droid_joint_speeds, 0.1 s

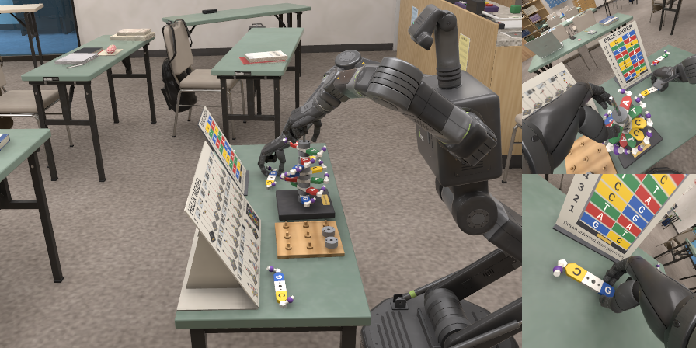R joints 110 53 -122 108 48 -55 84, 557 -272 15, 0 0 -100, 98 -18 0, 27, tips 14 26 125, 24 68 125, 7 68 126, -10 41 66, -22 39 59. L joints 141 28 -113 118 84 -50 94, 462 -12 241, -5 -31 -95, -99 15 0, 42, tips 15 -18 124, 24 -75 125, 6 -76 125, -10 -42 57, -22 -41 52. Torso joints 178. Base. Camera 553 1537 821, 2 -91 -41, -100 -1 -3

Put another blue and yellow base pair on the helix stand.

[0.00, 0.00, 0.00, -0.01, 0.01, 0.01, -0.01, 0.91, 0.000, 0.011, 0.000, 0.000, -0.015, 0.000, 0.000, -0.017, 0.000, 0.000, 0.000, 0.000, 0.000, 0.000, 0.000, 0.13, 0.55, 0.01, 0.33, 0.13, -0.11, -0.29, 0.54, 0.000, 0.000, 0.000, 0.000, 0.000, 0.000, 0.000, 0.000, 0.000, 0.000, 0.009, 0.020, 0.004, 0.005, 0.017, -0.001, 0.000, 0.000, 0.00]
